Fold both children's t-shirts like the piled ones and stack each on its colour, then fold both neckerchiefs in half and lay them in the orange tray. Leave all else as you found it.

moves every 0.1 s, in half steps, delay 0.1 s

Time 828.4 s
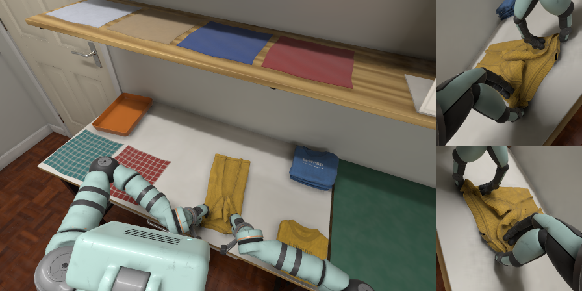C548 R524708332499600507487493599021t512522605i518555606m504556605e593661269 L495708341504600506444507418026t513481604i518443606m504442605e415652355

R498500504t500506500i500494500m500495500 L501500502t500496500i500506500m500504501
R498500504t500506500i500494500m500495500 L501500502t500496500i500507499m500504500
R498500504t500506500i500493500m500495500 L502502503t500495500i500507499m500505500
R498500504t500506500i500493500m500495500 L502502503t500495500i500507500m500505500
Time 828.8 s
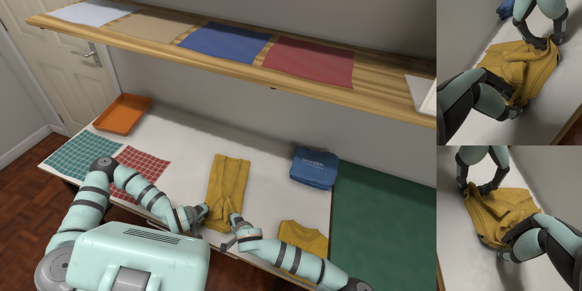C548 R524708333499600507487493599010t513528605i518549606m504551605e593661270 L495708342504600506444507418017t513477605i518448606m504447605e415651355

R498502504t500507499i500493499m500495500 L504500502t500495500m500504500
R498502504t500507499i500492498m500494500 L504502502t500494500i500506500m500505500
R501502504i500493498m500494500 L502502503t500494500i500507499m500505500
R499502503t500504499i500498499m500494499 L501502502t500494499i500507498m500504500
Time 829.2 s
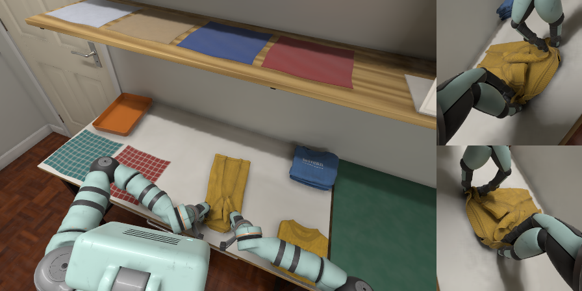C548 R524708334499600507487492599003t513530606i518544606m503546606e592662271 L496708343504600506444507418007t513473605i518455606m504452605e415652355

R498502501t501516495i499491497m500495498 Lt500493499i500507498m500505500
Rt503532486i497481491m501491495 Lt500492499i500502499m500505500
Rt506544474i496473484m501486491 Lt500497499m500505500
Rt506545472i496472483 L499502498t500493498i499504498m500501499
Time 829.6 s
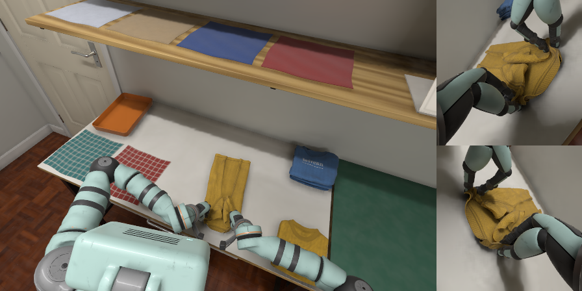C548 R524708335499600507487493599001t513530606i518542606m504544606e592661271 L496708343504600506444507418002t513472606i518458605m504457605e415652355

Lt502477491i498514493m500506496
Rm500485491 Lt504463482i496522488m501510494
Lt506457474i496528482m501512493
hold
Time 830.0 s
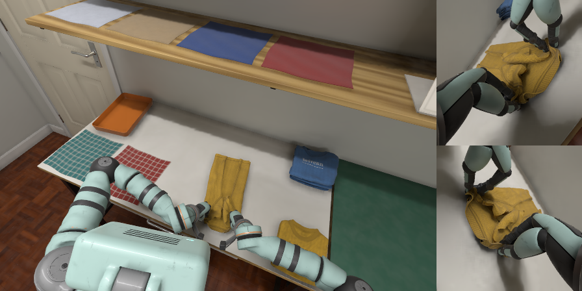C548 R524708335499600507487493599000t513530606i518542606m504544606e592661271 L496708343504600505444507418000t513470605i518458605m502461603e415652355

hold
hold
hold
R500488500498500501500 L500486500
R501474502 L500472500498502501500
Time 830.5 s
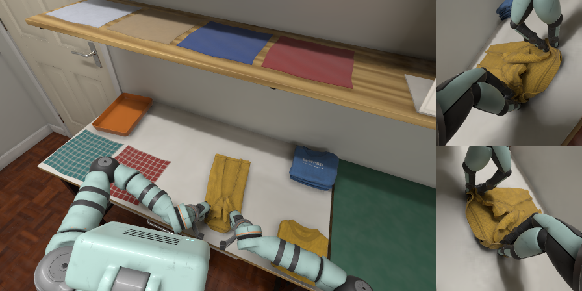C548 R524708335499600507487493599000t513530606i518542606m504544606e592662271 L496708343504600505444507418000t513470605i518458605m504461603e415652355

R501470502497498499500 L500470500
R500472500 L498472501
R498474501 L499476503498502501500
R499476503497498499500 L499476503
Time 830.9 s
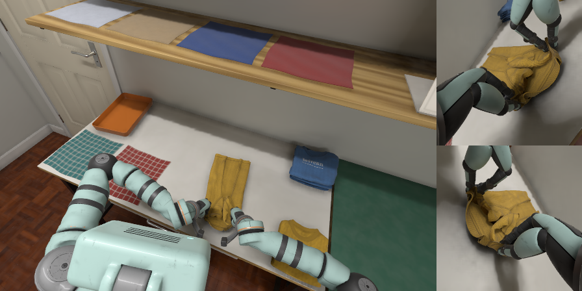C548 R524703335499600506486494599000t513530606i518542605m504544606e592657272 L496703344504600505443506418000t513470605i518458605m504461603e415647355

R502476506 L501474504498500501500
R501472509 L502472506
R501470509497498499500 L501472509498500501500
R501470509 L501472509498502504500
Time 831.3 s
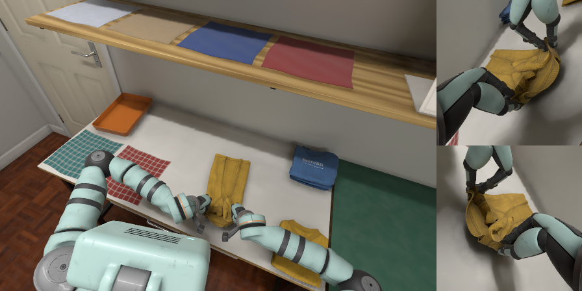C548 R525698337499600504485496599000t513530606i518542605m504544606e592653273 L497697345503600503442504418000t513470605i518458605m504461603e414644355

R502468513497498499500 L502468513
R505466518497498499500 L505464518498502501500
R504466521497498499500 L503466519497502502500
R503466519497498499500 L503466519
